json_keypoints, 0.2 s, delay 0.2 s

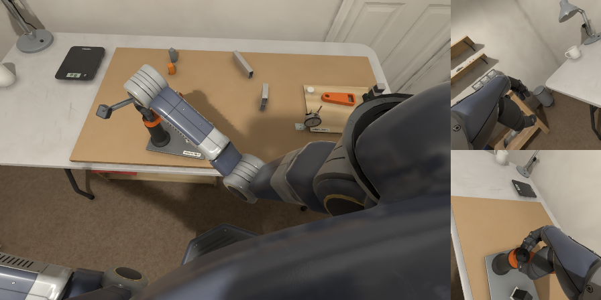R 555 4 166, 0 1 -100, 99 14 0, 25, tips 15 27 124, 24 67 125, 6 67 125, -10 40 59, -21 40 53. L 470 486 231, 42 29 -86, -70 -50 -51, 40, tips 15 -19 125, 24 -74 125, 6 -74 126, -10 -40 66, -21 -39 59. Base. Head -27 63. Camera 89 -28 708, 40 -21 -89, -46 -89 0
{"right": {"points": [554.8, 2.7, 285.7, 532.1, 0.4, 165.7, 577.0, 6.8, 165.6], "thumb": [14.6, 26.6, 123.9], "index": [23.8, 66.8, 124.9], "middle": [6.2, 67.4, 124.7], "ring": [-9.7, 40.1, 59.1], "little": [-21.1, 39.6, 53.3]}, "left": {"points": [420.7, 450.9, 334.7, 449.3, 471.0, 216.1, 491.7, 500.8, 246.5], "thumb": [15.2, -18.9, 124.8], "index": [23.7, -73.9, 125.0], "middle": [6.3, -74.2, 125.8], "ring": [-9.9, -40.2, 66.1], "little": [-21.1, -39.4, 59.5]}, "base": [0.0, 0.0, 0.000], "head": [-0.475, 1.099]}

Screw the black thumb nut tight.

{"right": {"points": [554.8, 3.3, 285.1, 543.4, 14.5, 165.1, 566.6, -6.7, 165.1], "thumb": [16.5, 36.6, 122.0], "index": [23.2, 62.0, 123.9], "middle": [6.0, 62.7, 123.1], "ring": [-10.6, 41.7, 56.5], "little": [-21.0, 40.4, 52.0]}, "left": {"points": [420.8, 451.2, 334.6, 449.2, 471.1, 215.8, 491.9, 501.2, 246.5], "thumb": [15.3, -19.6, 124.8], "index": [23.7, -73.9, 124.9], "middle": [6.3, -74.3, 125.8], "ring": [-10.0, -40.4, 65.7], "little": [-21.6, -39.3, 58.9]}, "base": [0.1, 0.0, 0.000]}
